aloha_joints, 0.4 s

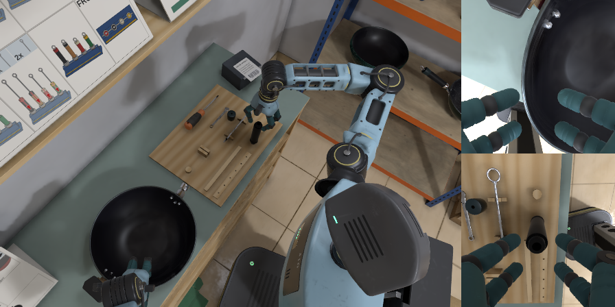R joints 69 104 -67 127 -85 88 37, 328 -414 163, 0 0 -100, -97 24 0, 36, tips 19 -26 131, 19 26 131, -19 26 131, -19 -26 131. L joints 111 53 -121 111 -79 63 -19, 458 188 112, 6 -17 -98, 33 -93 18, 33, tips 19 25 110, 19 -24 110, -19 -24 110, -19 24 110. Torso joints 726. Base. Camera 275 225 1090, 9 -46 -88, -93 -36 9
[1.941, 0.932, -2.118, 1.934, -1.383, 1.095, -0.327, 0.30, 0.019, 0.025, 0.110, 0.019, -0.024, 0.110, -0.019, -0.024, 0.110, -0.019, 0.024, 0.110, 1.200, 1.820, -1.175, 2.210, -1.477, 1.541, 0.651, 0.32, 0.019, -0.026, 0.131, 0.019, 0.026, 0.131, -0.019, 0.026, 0.131, -0.019, -0.026, 0.131, 0.726, 0.000, 0.000, 0.000]

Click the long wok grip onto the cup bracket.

[1.863, 0.794, -1.996, 1.807, -1.148, 1.076, -0.205, 0.36, 0.019, 0.028, 0.112, 0.019, -0.028, 0.112, -0.019, -0.028, 0.112, -0.019, 0.028, 0.112, 1.200, 1.819, -1.175, 2.209, -1.477, 1.542, 0.651, 0.32, 0.019, -0.026, 0.132, 0.019, 0.027, 0.131, -0.019, 0.027, 0.131, -0.019, -0.026, 0.131, 0.726, 0.000, 0.000, 0.000]
